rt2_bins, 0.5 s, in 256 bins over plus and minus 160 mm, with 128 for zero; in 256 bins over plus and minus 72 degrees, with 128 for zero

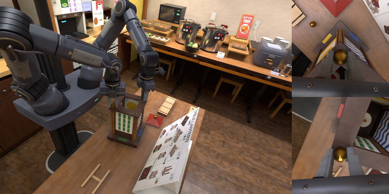R 375 -32 253, 0 1 -100, 83 56 0, 23. L 472 113 251, 0 0 -100, 75 -66 0, 23. Base. Camera 733 -510 772, -30 74 -61, 89 45 11

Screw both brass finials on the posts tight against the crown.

0 128 128 128 128 127 28 215 127 128 128 128 128 29 212 128 128 128
